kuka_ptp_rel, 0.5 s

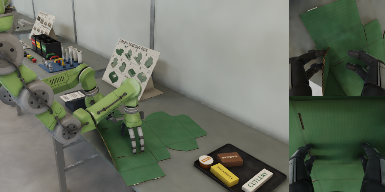R joints -19 26 -8 89 130 135 59, 517 -44 814, 2 1 -100, 0 100 1, 126, tips 19 -73 145, 18 72 146, -18 71 146, -18 -71 147. L joints -9 -35 54 87 142 110 -52, 440 153 835, 28 0 -96, 87 -42 25, 47, tips 18 31 130, 18 -32 131, -18 -32 131, -18 31 131. Torso joints 722. Base. Camera 151 -1023 1522, 36 83 -42, 92 -39 1

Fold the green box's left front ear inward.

R: GRIP(114.2)
L: PTP_REL {A1 1.50, A2 4.80, A3 1.30, A4 -6.51, A5 6.52, A6 2.42, A7 -20.39}
L: GRIP(45.7)
